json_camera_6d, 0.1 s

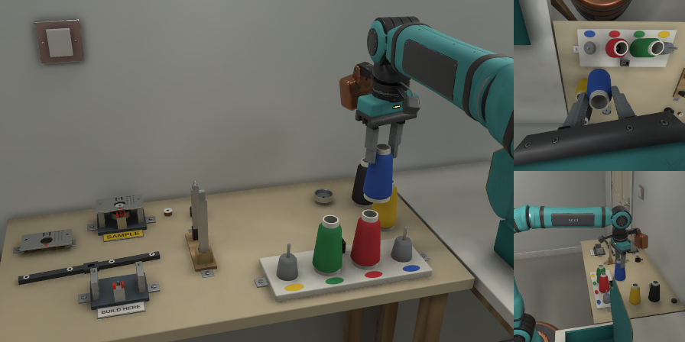R 244 -34 1183, -2 89 46, -88 21 -43, 43. Camera 734, 1 -88 -47
{"arm": {"position": [0.244, -0.034, 1.183], "rotation": [0.475, 0.415, -0.776, -0.880, 0.209, -0.427], "gripper": 0.043}}

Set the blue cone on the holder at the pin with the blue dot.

{"arm": {"position": [0.286, 0.004, 1.145], "rotation": [0.299, 0.441, -0.846, -0.954, 0.127, -0.271], "gripper": 0.038}}
